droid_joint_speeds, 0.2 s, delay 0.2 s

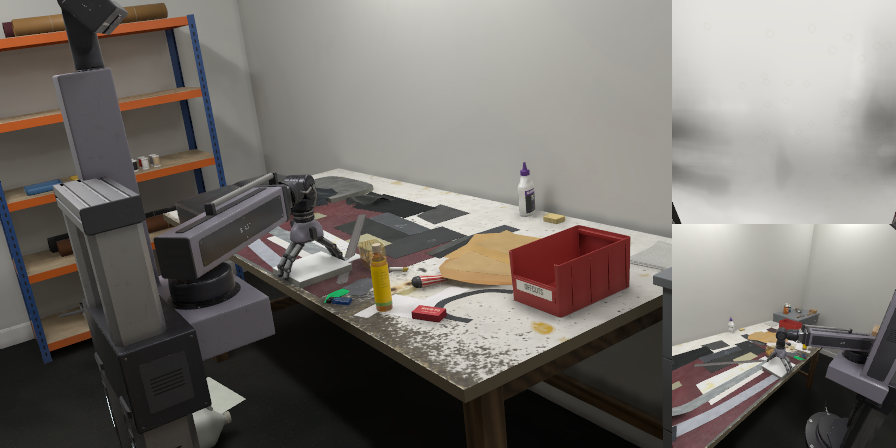R joints -35 2 10 0 -90 34, 452 281 10, 0 0 -100, 100 1 0, 126, tips 18 -92 134, 18 90 136, -18 90 136, -18 -92 135. Torso joints 647. Camera -327 -1371 667, 45 85 -28, 85 -50 -14

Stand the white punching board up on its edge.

[0.00, 0.001, 0.001, -0.01, 0.01, 0.01, 0.00, 0.000, 0.000, 0.000, 0.000, 0.000, 0.000, 0.000, 0.000, 0.000, 0.000, 0.000, 0.000, 0.085]
